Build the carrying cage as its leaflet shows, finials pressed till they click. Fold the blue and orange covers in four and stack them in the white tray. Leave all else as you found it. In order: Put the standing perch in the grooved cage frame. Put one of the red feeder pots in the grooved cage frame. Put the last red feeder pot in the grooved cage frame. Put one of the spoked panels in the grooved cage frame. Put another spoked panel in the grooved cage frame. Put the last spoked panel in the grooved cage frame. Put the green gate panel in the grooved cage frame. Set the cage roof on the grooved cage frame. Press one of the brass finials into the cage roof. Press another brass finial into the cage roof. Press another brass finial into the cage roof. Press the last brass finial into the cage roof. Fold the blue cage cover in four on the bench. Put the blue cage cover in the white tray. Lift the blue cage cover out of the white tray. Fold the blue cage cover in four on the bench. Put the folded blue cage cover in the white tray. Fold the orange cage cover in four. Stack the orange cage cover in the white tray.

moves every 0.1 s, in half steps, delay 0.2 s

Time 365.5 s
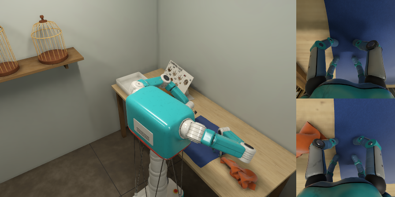C536 R627837531499600500522500598049t500469623i532500623m500531623r468500623e634757463 L578836605500600500598500479050t500531623i531500623m500468623r469500623e528741639

Li501500501
Lr499500501
hold
Rr500500501
hold
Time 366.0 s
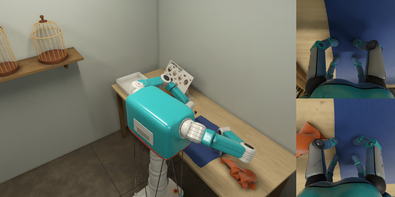C536 R627837531499600500522500598049t500468623i532500623m500531623r468500623e634757463 L578836605500600500598501479050t500532623i531500623m500469623r468500623e528741639

R498502500t500504500i496500500m500496500r504500500 L498504498t500495500i495500500m500505500r505500500
R498502502500498500500r505500500 L498504496
R496502504t500504500i496500500m500496500 L500504494t500495500i495500500m500505500r505500500
R496502506500500500500t500504500i496500500m500496500r505500500 L503504492t500495500i495500500m500505500r505500500
R494502506t500504500i496500500m500496500r504500500 L503504492t500495500i495500500m500505500r505500500
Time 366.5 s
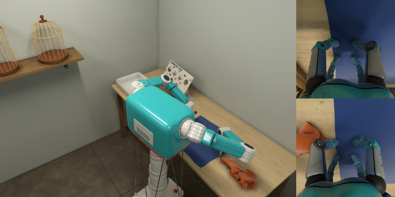C536 R627837531500600500521500598043t500472623i529500623m500528623r472500623e634757464 L578836605500600500598501479042t500527623i528500623m500472623r472500623e528741638

R494504506t500504500i496500500m500496500r504500500 L503504492t500495500i495500500m500505500r505500500
R496502506t500504500i496500500m500496500r504500500 L503502492t500495500i496500500m500505500r505500500
R496502506t500504500i496500500m500496500r504500500 L503502492t500495500i496500500m500504500r505500500
R496502504t500504500i496500500m500496500r504500500 L503504492t500495500i496500500m500504500r505500500
R496502502t500504500i496500500m500496500r504500500 Lt500495500i496500500m500504500r505500500
